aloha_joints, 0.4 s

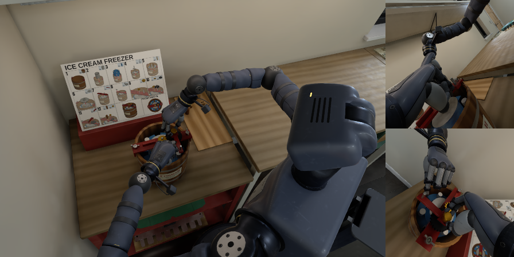R joints 78 40 -81 99 91 -57 -16, 532 -69 249, 0 0 -100, 32 95 0, 15, tips 6 32 123, 25 63 125, 6 61 124, -10 42 56, -22 41 51. L joints 54 48 -77 110 136 -18 -75, 462 -7 238, 15 -66 -74, -17 72 -68, 0, tips 21 -44 80, 17 -50 125, 6 -44 74, -10 -40 67, -22 -39 60. Torso joints 725. Base. Camera 101 396 1063, 36 -51 -78, -76 -64 6
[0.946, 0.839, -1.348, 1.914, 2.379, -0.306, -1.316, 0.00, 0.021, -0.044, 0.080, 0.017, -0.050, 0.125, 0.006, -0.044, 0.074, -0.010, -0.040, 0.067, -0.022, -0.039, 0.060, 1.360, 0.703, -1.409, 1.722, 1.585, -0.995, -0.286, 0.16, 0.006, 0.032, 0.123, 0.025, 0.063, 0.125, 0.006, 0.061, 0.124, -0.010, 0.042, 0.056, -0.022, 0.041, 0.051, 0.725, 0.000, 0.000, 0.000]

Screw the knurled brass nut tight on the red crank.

[0.946, 0.836, -1.357, 1.910, 2.374, -0.304, -1.314, 0.00, 0.022, -0.045, 0.081, 0.017, -0.050, 0.124, 0.006, -0.043, 0.075, -0.010, -0.040, 0.066, -0.022, -0.039, 0.061, 1.357, 0.692, -1.439, 1.956, 0.968, -1.156, 0.806, 0.00, 0.021, 0.047, 0.119, 0.022, 0.054, 0.122, 0.006, 0.054, 0.122, -0.010, 0.044, 0.055, -0.022, 0.041, 0.051, 0.724, 0.000, 0.000, 0.000]
